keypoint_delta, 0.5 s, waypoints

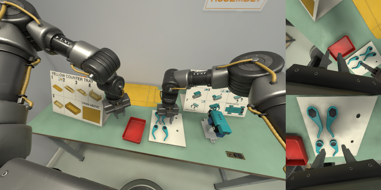R 137 531 330, 1 98 -22, 100 0 4, 52. L -115 424 305, -1 100 6, 90 -2 44, 25. Base. Camera 606, 0 68 73, 100 0 0

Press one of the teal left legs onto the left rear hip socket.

R500505499495500502504500503 L500500500 B500500500
